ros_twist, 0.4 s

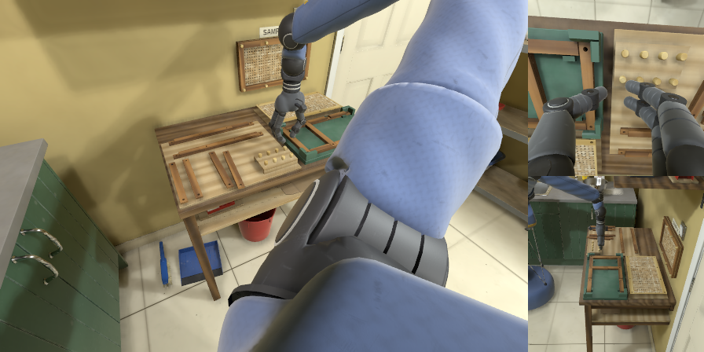R 366 -817 93, 2 0 -100, 60 80 1, 28, tips 0 -26 176, 15 25 178, -15 25 178. Base. Head -63 42. Camera 89 -83 583, 34 -66 -67, -89 -45 0

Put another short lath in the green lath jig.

twist: {linear: {x: 0.132, y: 0.193, z: -0.001}, angular: {x: -0.01, y: 0.02, z: 0.00}}
gripper: {position: 0.029}
thumb: {thumb_x: 0.000, thumb_y: 0.000, thumb_z: 0.000}
index: {index_x: 0.000, index_y: 0.000, index_z: 0.000}
middle: {middle_x: 0.000, middle_y: 0.000, middle_z: 0.000}
cmd_vel: {linear: {x: 0.000, y: 0.000}, angular: {z: 0.000}}
head: {pan: 0.00, tilt: 0.00}
